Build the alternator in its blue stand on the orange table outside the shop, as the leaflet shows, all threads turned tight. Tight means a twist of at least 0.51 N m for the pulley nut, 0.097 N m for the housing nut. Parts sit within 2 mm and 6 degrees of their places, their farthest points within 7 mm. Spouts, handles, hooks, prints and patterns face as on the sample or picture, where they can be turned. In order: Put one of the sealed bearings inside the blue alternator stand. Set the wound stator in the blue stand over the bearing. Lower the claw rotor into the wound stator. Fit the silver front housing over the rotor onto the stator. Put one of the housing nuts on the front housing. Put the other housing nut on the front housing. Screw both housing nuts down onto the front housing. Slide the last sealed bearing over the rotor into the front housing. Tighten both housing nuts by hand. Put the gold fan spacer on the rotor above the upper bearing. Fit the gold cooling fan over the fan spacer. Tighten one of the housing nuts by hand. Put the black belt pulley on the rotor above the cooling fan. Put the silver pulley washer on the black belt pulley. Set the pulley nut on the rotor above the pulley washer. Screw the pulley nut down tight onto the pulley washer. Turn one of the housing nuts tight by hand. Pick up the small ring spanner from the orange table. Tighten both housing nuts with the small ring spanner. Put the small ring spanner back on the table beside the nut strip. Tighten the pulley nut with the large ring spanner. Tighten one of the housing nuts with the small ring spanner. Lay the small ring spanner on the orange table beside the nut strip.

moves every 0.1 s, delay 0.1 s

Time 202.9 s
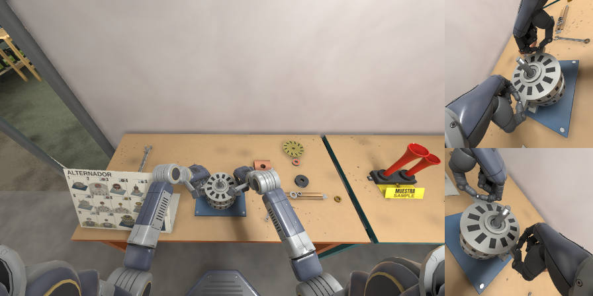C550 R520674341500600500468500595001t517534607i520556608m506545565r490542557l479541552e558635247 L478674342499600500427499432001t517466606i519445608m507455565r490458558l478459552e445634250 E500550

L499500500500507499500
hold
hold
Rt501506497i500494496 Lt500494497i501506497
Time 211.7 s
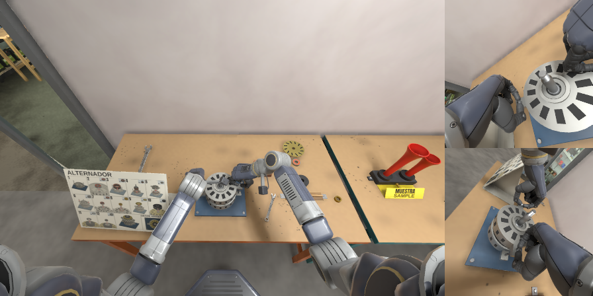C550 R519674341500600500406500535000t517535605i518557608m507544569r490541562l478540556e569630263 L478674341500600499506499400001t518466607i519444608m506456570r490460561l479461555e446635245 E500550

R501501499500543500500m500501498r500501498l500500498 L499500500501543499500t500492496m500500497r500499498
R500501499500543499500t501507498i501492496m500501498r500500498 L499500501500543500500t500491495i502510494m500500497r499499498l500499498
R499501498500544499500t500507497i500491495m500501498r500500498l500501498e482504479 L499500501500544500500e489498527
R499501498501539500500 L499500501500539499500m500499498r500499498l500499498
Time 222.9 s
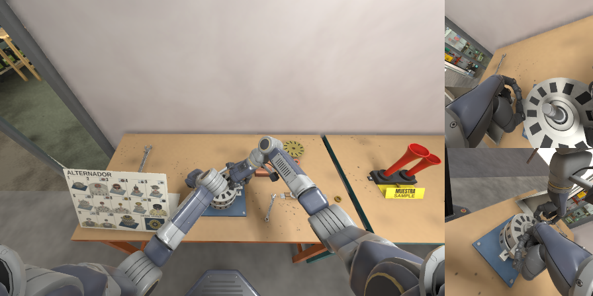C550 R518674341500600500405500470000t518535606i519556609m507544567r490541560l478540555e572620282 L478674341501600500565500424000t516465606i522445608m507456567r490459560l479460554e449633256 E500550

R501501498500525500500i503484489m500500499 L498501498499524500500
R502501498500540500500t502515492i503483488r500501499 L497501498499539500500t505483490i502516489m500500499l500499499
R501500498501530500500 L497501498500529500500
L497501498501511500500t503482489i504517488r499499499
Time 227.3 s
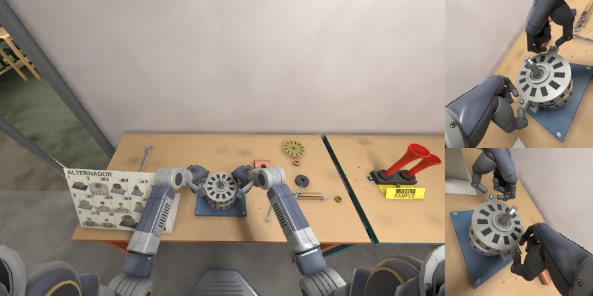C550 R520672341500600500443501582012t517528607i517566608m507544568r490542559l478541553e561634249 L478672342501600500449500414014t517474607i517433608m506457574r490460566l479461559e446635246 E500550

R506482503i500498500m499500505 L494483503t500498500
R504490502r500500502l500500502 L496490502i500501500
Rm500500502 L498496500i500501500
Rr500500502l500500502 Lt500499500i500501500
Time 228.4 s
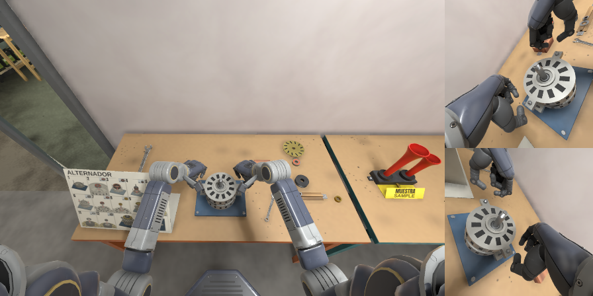C550 R521666342500600500443501582010t518529606i517565608m506544574r490540566l479539559e562634252 L476666342501600500449500414010t517471606i518435608m506457574r490460566l479461559e446634248 E500550

hold
L500486499501498500500
R500500499 L500471499503496500500
L501457498505495499500
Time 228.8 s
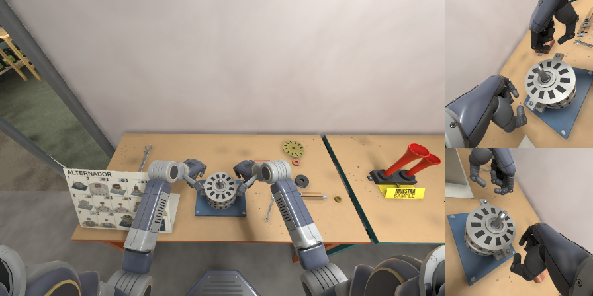C550 R521666342500600500443501582010t518529606i517565608m506544574r490540566l479540559e562634252 L476662342501600501450501413010t517471606i518435608m506457574r490460566l479461559e446634249 E500550

L500449498505494499500
L498445498506492498500
L494446499506492498500
L483452499506491498500
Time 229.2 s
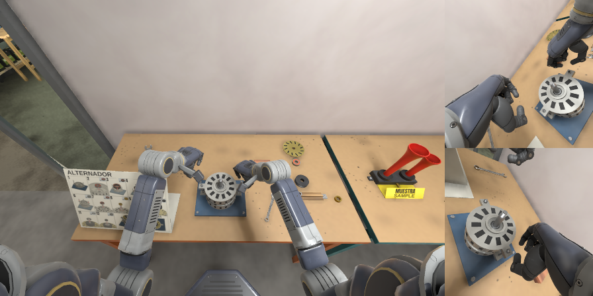C550 R521666342500600500443500582010t518529606i517565608m506544574r490540566l479540559e562634252 L475640342503600510460510409010t517471606i518435608m506457574r490460566l479461559e445634252 E500550

L471458499507490498500
L459471499507491499500
L450484499507491499500
L446494499506492498500
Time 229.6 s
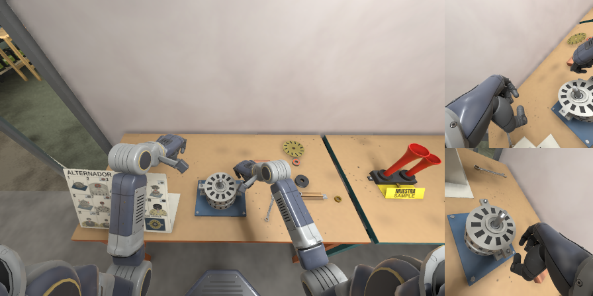C550 R521666342500600500443501582010t518529606i517565608m506544574r490540566l479540559e562634251 L461624343503598520473520406010t517471606i518435608m506457574r490460566l479461559e444634255 E500550

L446499500506493498500
L446502500506493499500
L446503500505493499500
L446503500505492499500
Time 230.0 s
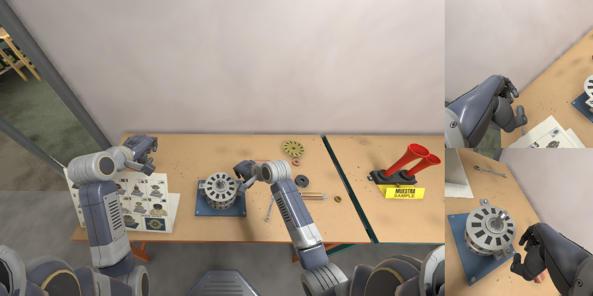C550 R521666342500600500443501582010t518529606i517565608m506544574r490540566l479540559e562634252 L438624344503596529484529406010t517471606i518435608m506457574r490460566l479461559e445634250 E500550

L446503500506492499500
L447503500506493499500
L450502500505493499500
L460501500504494500500
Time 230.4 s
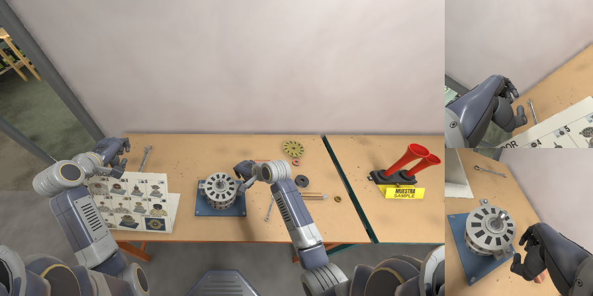C550 R521666342500600500443501582010t518529606i517565608m506544574r490540566l479540559e562634252 L414625344501593537495537407010t517471606i518435608m506457574r490460566l479461559e444634250 E500550

L472501499503496500500
L486500499502498500500
hold
hold
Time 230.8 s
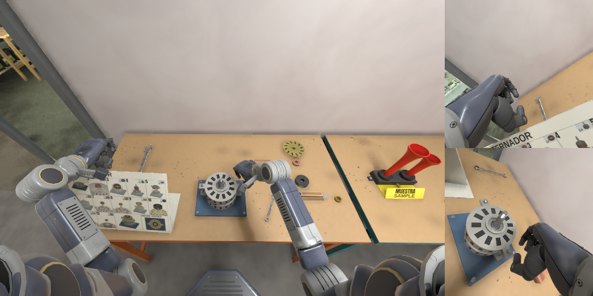C550 R522666342500600500443501582010t518529606i517565608m506544574r490540566l479540559e563634252 L404626345500591541500541409010t517471606i518435608m506457574r490460566l479461559e442634252 E500550

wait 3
L501499499
hold
hold
Rt500499502i500501502m500500501 L501499499
Rt501493509i499509510m499501511
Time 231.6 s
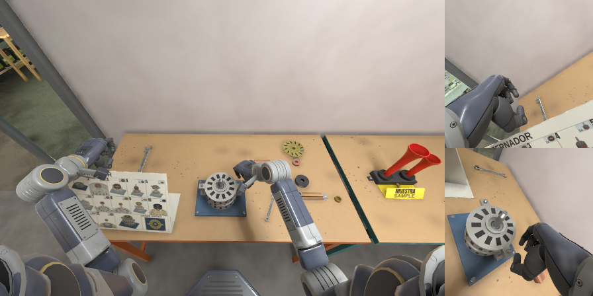C550 R521666342500600500443501582010t518529606i517565608m506544574r490540566l479540559e563634252 L404626345499591540500540409010t517471606i518435608m506457574r490460566l479461559e442634252 E500550

Rt501478517i501523517m498513534
Rt500470515i505534512m499543546
Rt498469506i504526504m501557535
Rt498481500i505512500m502545514
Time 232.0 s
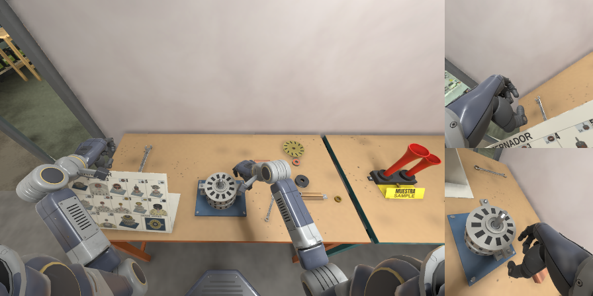C550 R521666342500600500443501582051t518508623i518591625m505559611r490540566l479540559e563634252 L404626345499591540500540409010t517471606i518435608m506457574r490460566l479461559e442634252 E500550

Rt498490499i503506500m501524502
Rt498496499
hold
hold
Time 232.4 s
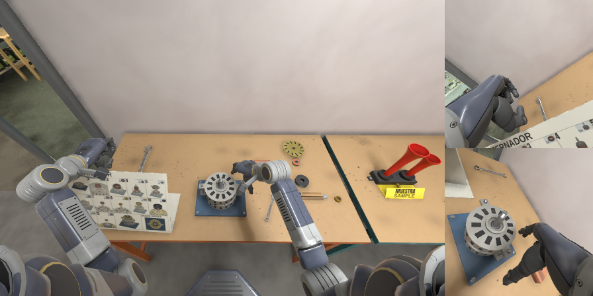C550 R521666342500600500443501582096t516488623i523605624m506606626r490540566l479540559e563634252 L404626345499591540500540409010t517471606i518435608m506457574r490460566l479461559e442634252 E500550

R500494499
R500488499
R501487499
R501490499
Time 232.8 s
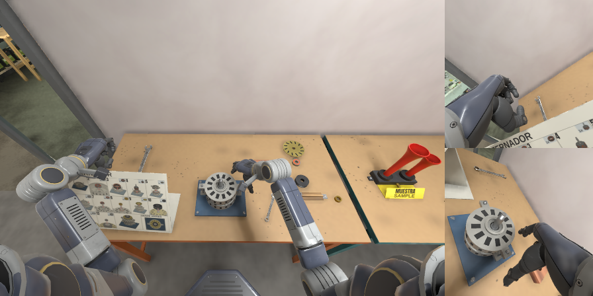C550 R521663342500600500443500582096t515488623i523605625m506607626r490540566l479540559e563634252 L404626345499591540500540409010t517471606i518435608m506457574r490460566l479461559e442634252 E500550

R501494499
hold
hold
hold
hold
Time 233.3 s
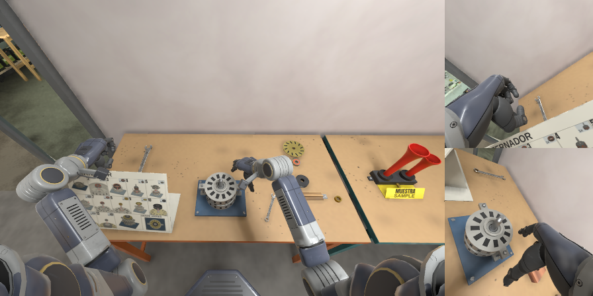C550 R522661342500600500443501582096t515488623i523605625m506607626r490540566l479539559e563633253 L404626345499591540500540409010t517471606i518435608m506457574r490460566l479461559e442634252 E500550

hold
R501499498
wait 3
B502497500
B506489500
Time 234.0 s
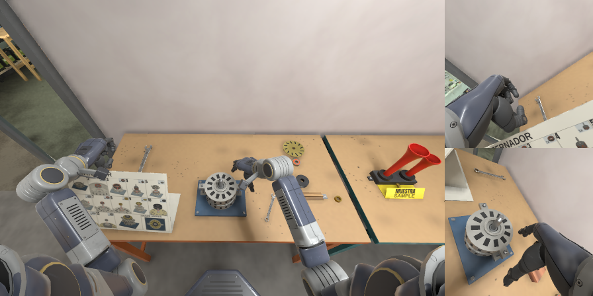C550 R522661342500600500443501582096t515488623i523605625m506607626r490540566l479540559e563633253 L404626345499591540500540409010t517471606i518435608m506457574r490460566l479461559e442634252 E500550

R501499500 B513477500
B520466500
L508498502 B525457500
R506502502 B529450500
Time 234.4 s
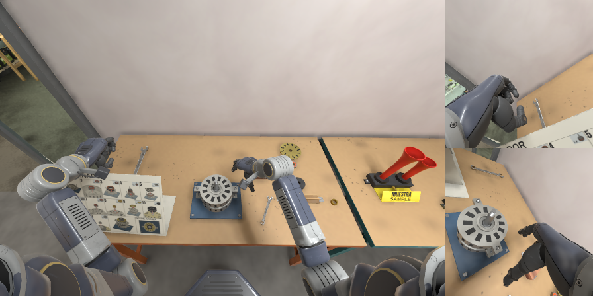C550 R523660343501600500443501582096t515488623i523605625m506607626r490540566l479540559e566633255 L405626346500591541500541409010t517471606i518435608m506457574r490460566l479461559e445634254 E500550

B531447500
B530447500
B528451500
B525456500
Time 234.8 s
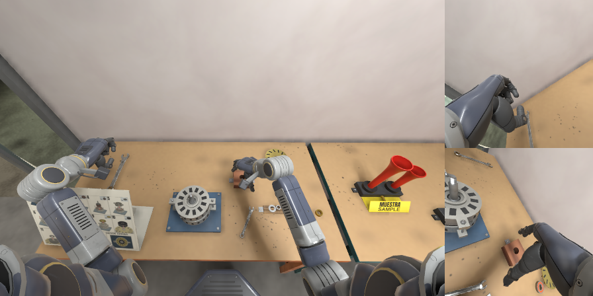C550 R521661342500600499443501582096t515488623i523605625m506607626r490540566l479539559e562633253 L404626345499592540500540408010t517471606i518435608m506457574r490460566l479461559e441634252 E500550

B521465500
B515475500
B508487500
hold
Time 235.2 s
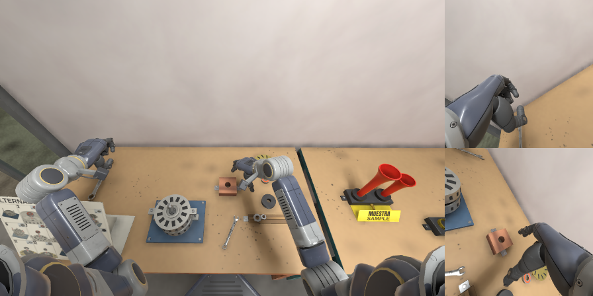C550 R521661341500600499443500582096t515488623i523605625m506607626r490540566l479539559e561633252 L403625344499591540500540409010t517471606i518435608m506457574r490460566l479461559e440634251 E500550

hold
hold
hold
hold
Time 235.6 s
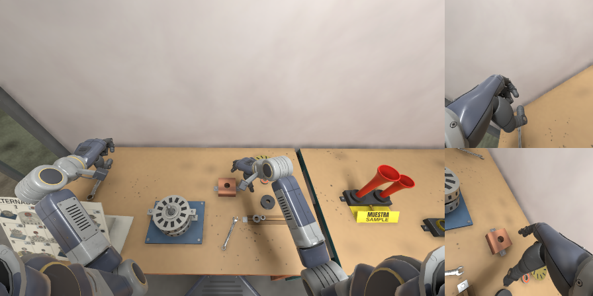C550 R522660342501600500443501582096t515488623i523605625m506607626r490540566l479540559e564633253 L404626344500591541500541409010t517471606i518435608m506457574r490460566l479461559e443634253 E500550

hold
hold
hold
hold
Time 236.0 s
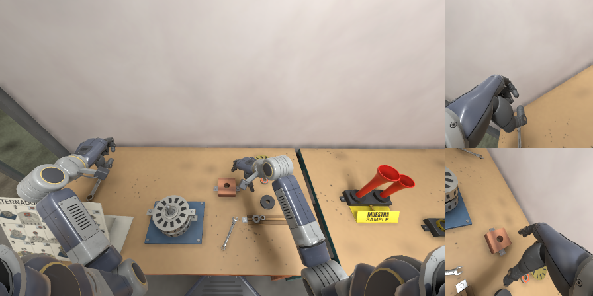C550 R521661342500600500443501582096t515488623i523605625m506607626r490540566l479540559e563633253 L404626345499591540500540409010t517471606i518435608m506457574r490460566l479461559e441634252 E500550

hold
R508505504500497500500t500512502i500491501m500491500
R518513511500494500500t500515502i500488501m500488500
R526519516500492500500i500488500m500489499
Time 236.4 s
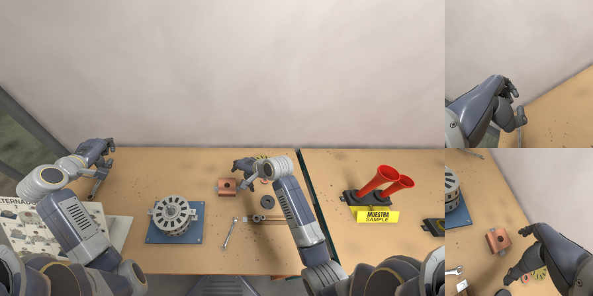C550 R523661343501600500441501581096t515490623i523602625m506604626r490540566l479540559e564633254 L404626345500591541500541409010t517471606i518435608m506457574r490460566l479461559e442634253 E500550

R531523519500490500500i500491499m500489499
R534525520500488501500i500497500m500489500 L501499499
R534525520501488501500t500502498i500495500m500495500
R533525521501487500500t500497499i500498500m501500500
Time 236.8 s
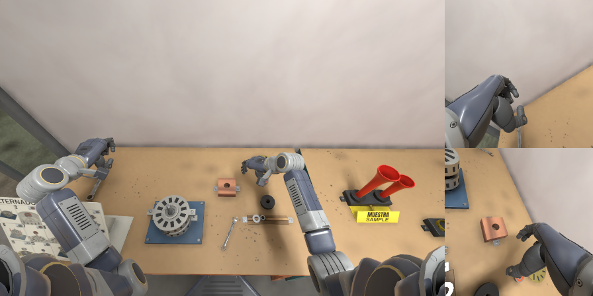C550 R535671351500600499430501571069t515504625i523588625m506588625r490540566l479540559e568631260 L404626345499591540500540409010t517471606i518435608m506457574r490460566l479461559e442634252 E500550

R533525520501487500500t500509500i500492499m500495499r500500499l500500499
R531525519501488500500t500503500i500498500m500498500r499500500l500499500
R527524516500490500500t500504500
R517521510500493500500r500500501
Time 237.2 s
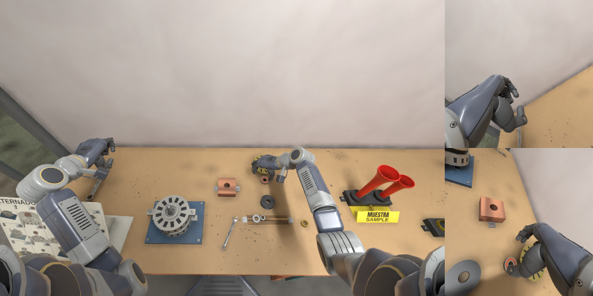C550 R549683360500600500418500557059t515509625i523582625m506584625r490540565l479539559e575625271 L404626345499591541500541409010t517471606i518435608m506457574r490460566l479461559e442634252 E500550

R509517504501496500500
R503509500
R501502499500499499500
hold
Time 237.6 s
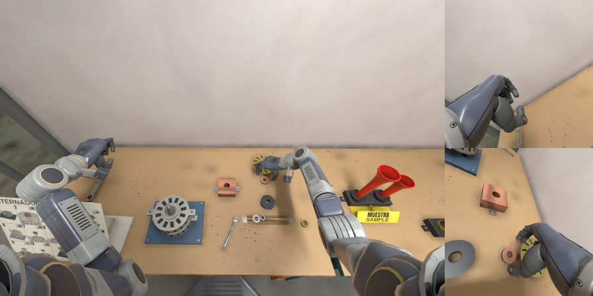C550 R554690363500600500414500551060t515509625i523584625m506585625r490540566l479539560e576621278 L404626344499591540500540409010t517471606i518435608m506457574r490460566l479461559e442634252 E500550

R500499499500500500500
R500501499
R500508499
R501515499
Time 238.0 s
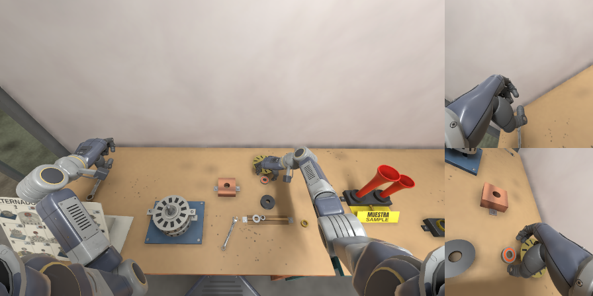C550 R554690363500600500414500551060t515509625i523584625m506585625r490540566l479539560e576621279 L404626345499591540500540409010t517471606i518435608m506457574r490460566l479461559e442634252 E500550

R501516498
R500514499
R500511499
R500508499
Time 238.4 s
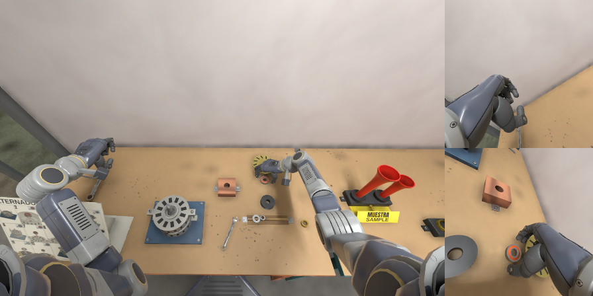C550 R554697363500600500414500551060t515509625i523584625m506585625r490540566l479539560e574620281 L404626345499591540500540409010t517471606i518435608m506457574r490460566l479461559e442634252 E500550

hold
R500500498
hold
hold
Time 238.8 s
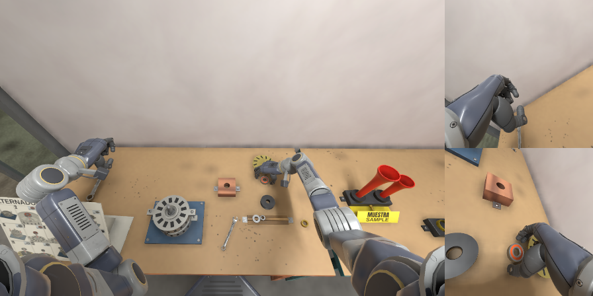C550 R554699363500600500414500551060t515509625i523584625m506585625r490540566l479539560e574620282 L404626345499591540500540409010t517471606i518435608m506457574r490460566l479461559e442634252 E500550

Rt500504500i500496500m500496500
Ri500495500m500495500
Rt500504500i500495500m500495500
Rt500504500i500495500m500495500
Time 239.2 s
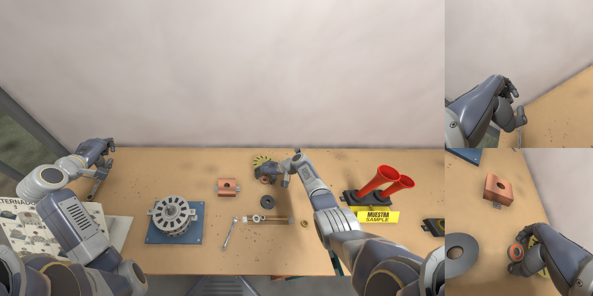C550 R554699363500600500414500551054t515512625i523580625m506581625r490540566l479539560e574620282 L404626345499591540500540409010t517471606i518435608m506457574r490460566l479461559e442634252 E500550

Rt500504500i500495500m500495500
Rt500504500i500495500m500495500
Rt500504500i500495500m500495500
Rt500504500i500495500m500495500
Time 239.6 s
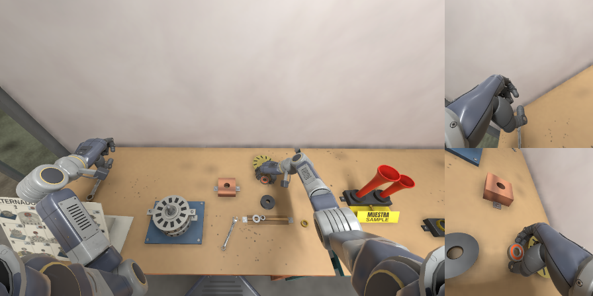C550 R554699363500600500414500551043t515516625i523574625m506575625r490540566l479539560e574620282 L404626345499591540500540409010t517471606i518435608m506457574r490460566l479461559e442634252 E500550

Rt500505500i500495500m500495500
Rt500500499i501500500m500495500
Rt500504499i500498499m500499499
Rt501511498i500496499m500498499r500501498l500501498
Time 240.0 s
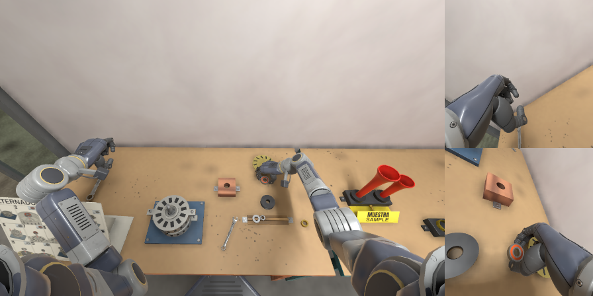C550 R554699363500600500414500551038t515517624i524571626m506570626r490540566l479539560e574620282 L404626345499591540500540409010t517471606i518435608m506457574r490460566l479461559e442634252 E500550

Rt501516497i499493498m500496498r500500497l501500497
Rt501515497m500494498r500500497l501500497
Ri499492499m500493498r500500497l501501497
Rr500500497l501500497
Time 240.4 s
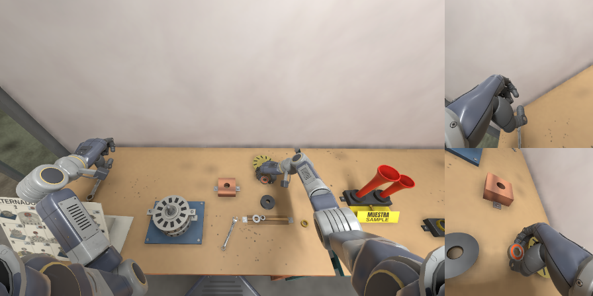C550 R554699363500600500414500551035t515520624i524570625m506571625r490540563l479539556e574620282 L404626345499591540500540409010t517471606i518435608m506457574r490460566l479461559e442634252 E500550

Rt501514498r500500497l500500498
Ri499492498r500500497l500500498
hold
R500498499r500501497l500501498
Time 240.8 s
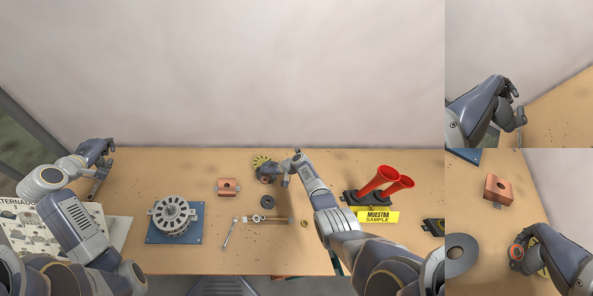C550 R554699363500600500414500551035t515520624i524570625m506570625r490540559l479540553e574620282 L404626345499591540500540409010t517471606i518435608m506457574r490460566l479461559e442634252 E500550

R500492499
R500485499
R500473499500499500500t501515497r499501499l500501499
R500463498500498500500
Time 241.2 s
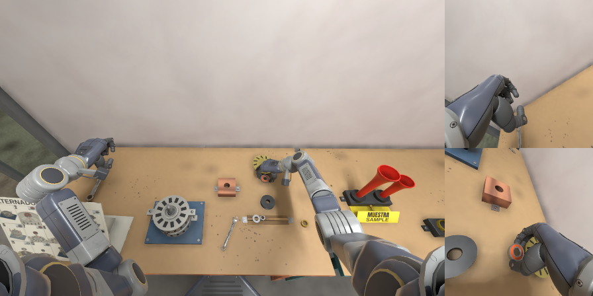C550 R554695363500600500414500550035t515519624i524570625m506570625r490541557l479540552e574620280 L404626344499591540500540409010t517471606i518435608m506457574r490460566l479461559e442634252 E500550

R497454497500497500500e511500493
R492450494500496500500r500502499l500501500
R479454489500496500500
R466463483499496501500
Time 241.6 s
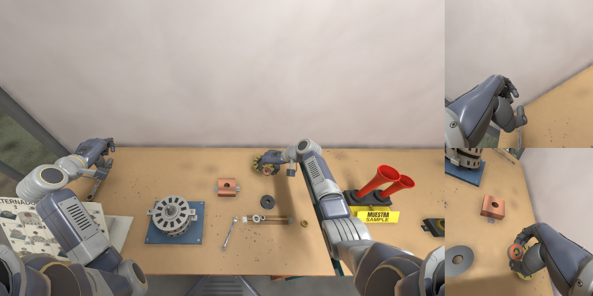C550 R552675362500600501411500546035t515520624i524570625m506570625r490542556l478542551e578621277 L404626345499591540500540409010t517471606i518435608m506457574r490460566l479461559e441634252 E500550

R457473478499495500500
R453481476500495500500
R451485475500496500500
R451486475500496501500
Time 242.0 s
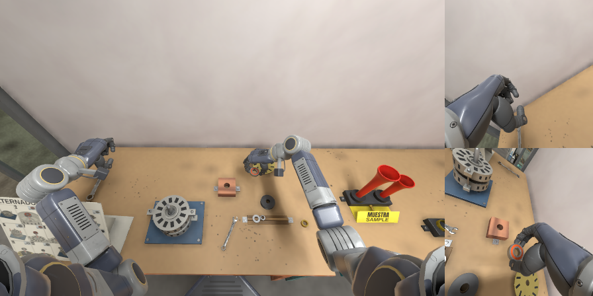C550 R533664353500600500408500540035t515520624i524570625m506570625r490543556l478542551e575625272 L404626345499591540500540409010t517471606i518435608m506457574r490460566l479461559e442634252 E500550

R451487475500496501500
R452488475500496500500
R452488476500496500500
R452487476500496500500e492499506
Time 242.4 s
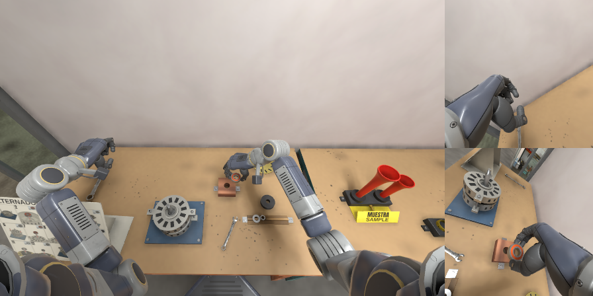C550 R512659342500600500406500535035t515520624i524570625m506570625r490543556l478542551e569628269 L404626345499591540500540409010t517471606i518435608m506457574r490460566l479461559e442634252 E500550

R451487475500496500500e492498508
R451487475500496501500e490497511
R452487475500496501500
R453486476500496500500
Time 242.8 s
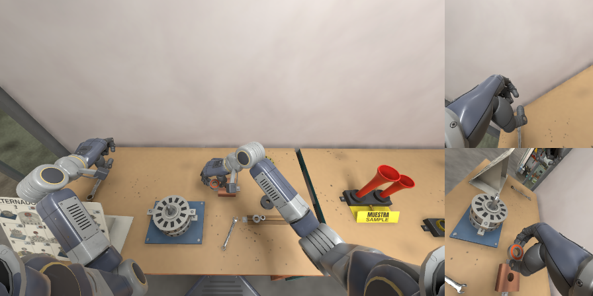C550 R490654332500600500404500529035t515520624i524570625m506570625r490543556l478542551e565627272 L404626345499591540500540409010t517471606i518435608m506457574r490460566l479461559e442634252 E500550

R452487475500496500500
R451487475500497501500
R452487475500496501500
R453488475500496501500
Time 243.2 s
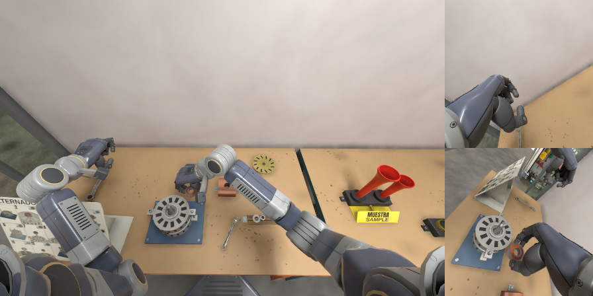C550 R469648321500600500403500524035t515520624i524570625m506570625r490543556l478542551e558624279 L404626345499591540500540409010t517471606i518435608m506457574r490460566l479461559e442634252 E500550

R456493477500496501500
R462500480500497501500
R479509488t502515497
R495516495500499500500
